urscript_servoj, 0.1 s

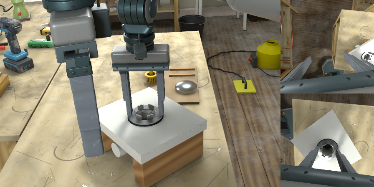R joints -66 138 55 108 -78 68 -14, 582 -258 132, 0 0 -100, 96 -30 0, 67. L joints 112 11 -98 62 -70 96 -129, 710 52 331, 0 0 -100, 0 -100 0, 128. Torso joints 736. Base. Camera 695 496 613, -12 -86 -50, -98 18 -8
servoj([-1.1432, 2.4077, 0.9601, 1.8899, -1.3587, 1.1869, -0.2527]) # right
rq_move(121) # right
servoj([1.9489, 0.1956, -1.7172, 1.0864, -1.2134, 1.6810, -2.2570]) # left
rq_move(0) # left
set_torso([0.736])
set_base([0.000, 0.000, 0.0000])

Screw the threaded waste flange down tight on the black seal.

servoj([-1.1625, 2.3978, 0.9888, 1.8893, -1.3721, 1.2058, -0.8685]) # right
set_base([0.000, 0.000, -0.0001])
